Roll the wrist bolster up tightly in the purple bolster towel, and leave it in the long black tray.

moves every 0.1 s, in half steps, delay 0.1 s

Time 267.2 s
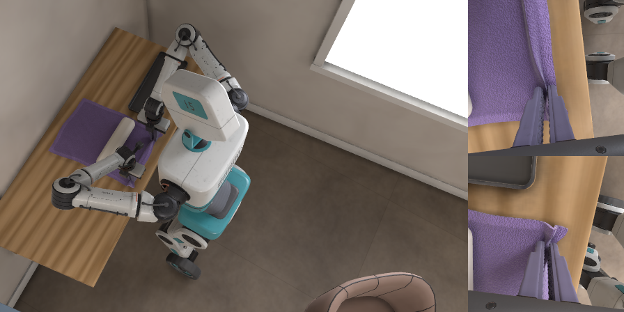C565 R466964475498600495592500462007e498855533 L447964426502600505593501462008e410856370

R495476504 L494478500499500498500
R485452506497500499500 L485454506501500497495
R476434510496500500500 L476432510
R465430514496500500500 L468426511501500497500e511454463
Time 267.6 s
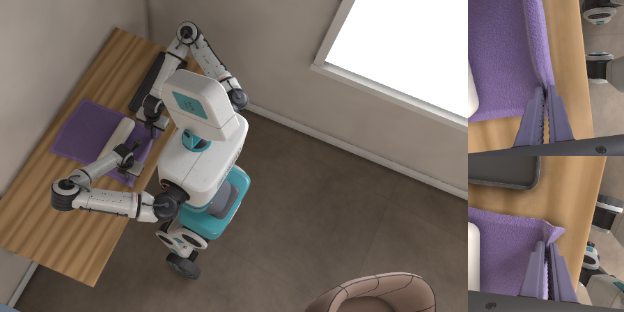C565 R465958475498600495592500462006e500852534 L446959427503600506593500462007e411853367

R457434517497500497500 L458432515502500495500e512462467
R446444522496500495500 L446444522502500495500e507482475
R435454526494500496500 L437454526500500494500e502494484
R430472529493500494500 L431468528501500491500e500504494
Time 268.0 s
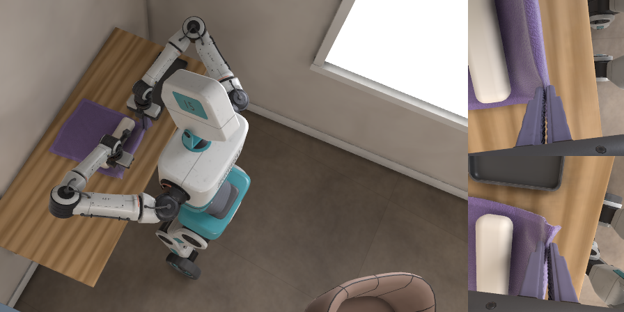C565 R455944479499600491592497462006e504847535 L437944431505600507593498462004e413846360

R430488529493500492500 L428482529501500491500
R430508529492500490500 L429502527500500489500
R433524527491500489500 L431518526499500487500
R444538523488502487500 L439536525498500484500
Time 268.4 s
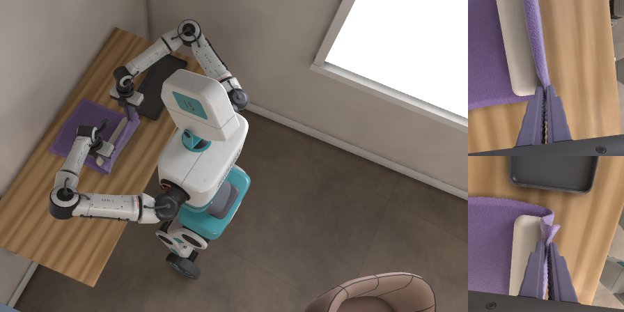C565 R440940485506599485592489462006e498851532 L422939437513599507592490462004e412849361

R456544518490502487500 L450546520497498482500
R473536513494500490500 L467540514498498486500
R487518505496500495500 L481528506501500491500
R496506502 L492514501500500496500
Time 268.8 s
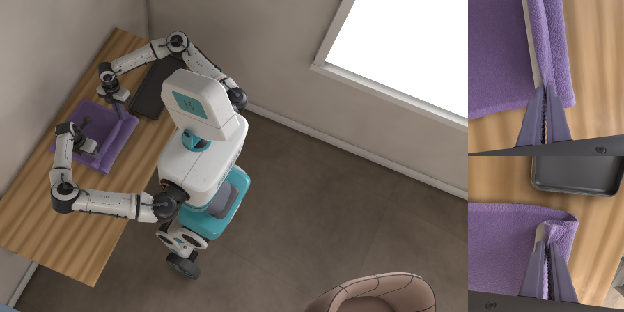C565 R431949489516596477590477463006e489862526 L411948441526596505590477463004e410859368

L498504501
hold
hold
hold
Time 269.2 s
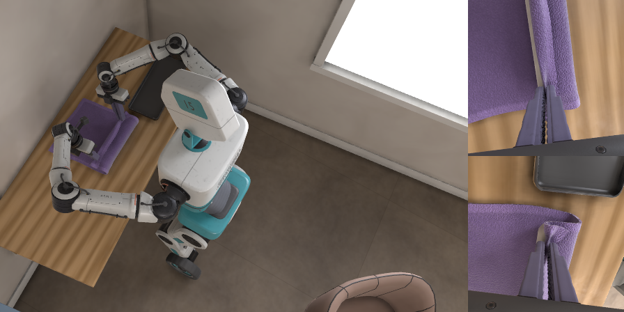C565 R430949489516596477590476463006e488863526 L410949442528596506590476463004e410861369

hold
R501500502499500498540 L500500500500500500540
R500500500499500498540 L500500500500500500540
R500500500500500500540 L499500498500500500540
R500500500500500500540 L499500498500500500540
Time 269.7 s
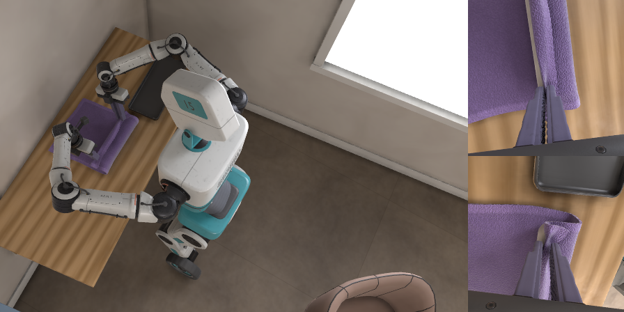C565 R430949489516596476590476463022e488863526 L410949442528596506590476463004e410861369

R500500500500500500540 L500500500500500500540
R500500500500500500540 L501500502500500500540
R500500500500500500540 L501500502500500500540
R500500500500500500524 L500500500500500500540
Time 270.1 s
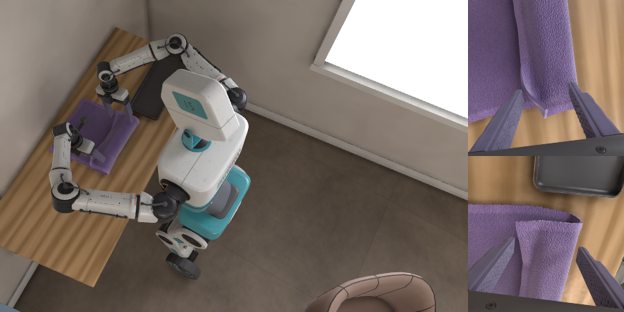C565 R430949489516596476590476463102e488863526 L410949442528596506590476463077e410861369

L500500500500500500531
hold
hold
hold
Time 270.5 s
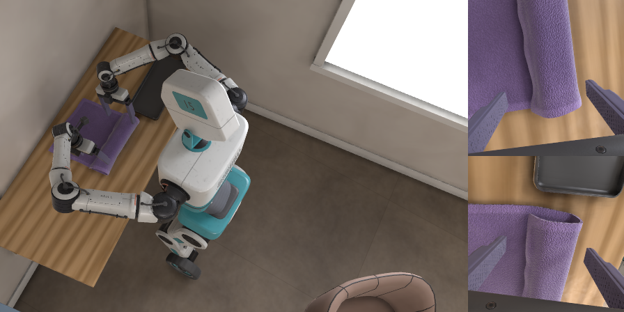C565 R430949489516596476590476463116e488863526 L410949442528596506590476463116e410861369

R501500497503500503500 L504500500499500503500
R506498493507500506500 L512498504499500509500
R511500491510500513500 L522500506500500517500
R520506485515500522500e525460518 L531506507502500527500
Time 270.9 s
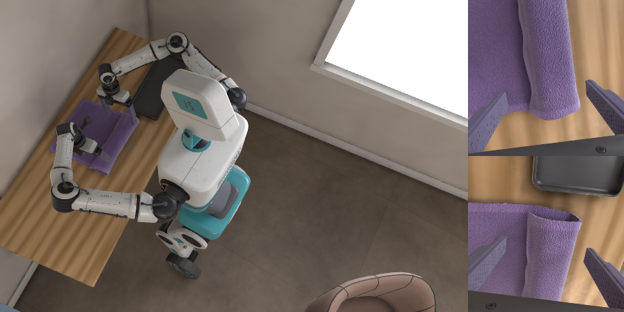C565 R431949488513597480591480463116e489862527 L412949442523597506591480463116e410859369

R522520485516500524500 L532520504505500528500
R518536486513498521500 L526536500507502523500e503486507
R512542493507498512500 L514542498505502513500e501498508
R506530498502500506500 L508530499502500506500
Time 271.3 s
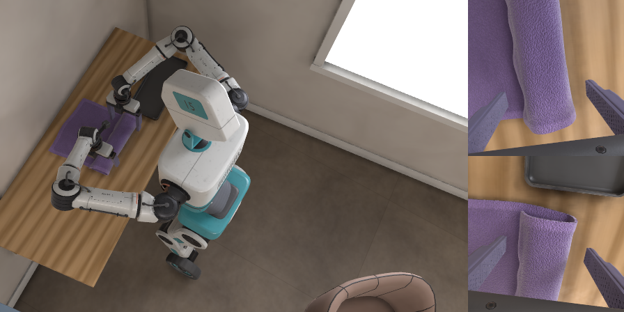C565 R435955485497599490593499462116e493856530 L418955443505599509592499462116e410854369

R502516499 L504516498
hold
L500502500
hold
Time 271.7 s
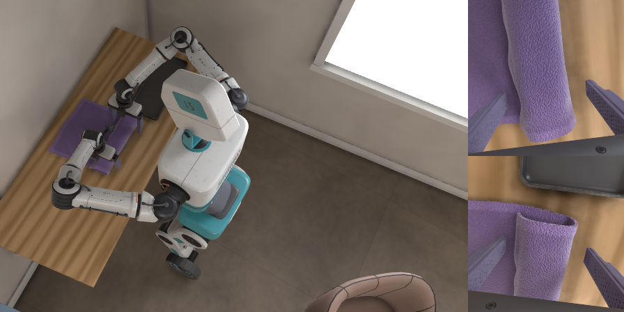C565 R436958485496599491592500462116e493857530 L418958443504599510593500462116e410855370

hold
R500500500500500500460 L500500500500500500460
R500500500500500500460 L500500500500500500460
R500500500500500500460 L500500500500500500460
hold
R500500500500500500460 L500500500500500500460
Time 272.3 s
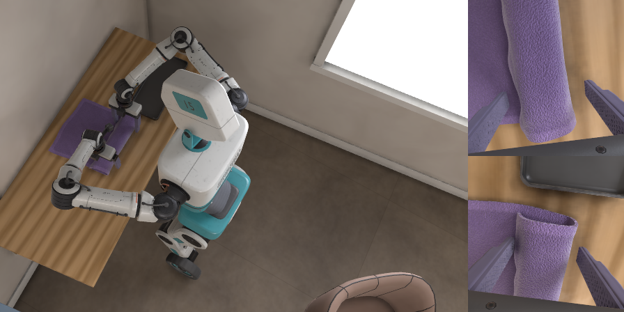C565 R436958485496599491592500462076e493857530 L418958443504599510593500462091e410855370

R500500500500500500460 L500500500500500500460
R500500500500500500490 L500500500500500500460
R500500500500500500490 L500500500500500500490
R500500500500500500490 L500500500500500500490
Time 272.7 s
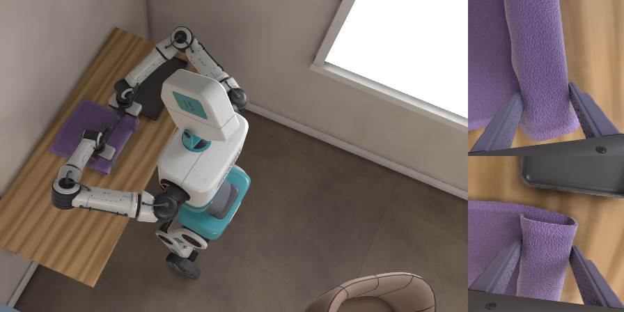C565 R436958485496599491592500462066e493857530 L418958443504599510593500462066e410855370

R502500499500500500490 L500500500500500500490
R502500499500500500490 L500500500500500500490
R500500500500500500490 L500500500500500500490
R500500500500500500490 L500500500500500500490
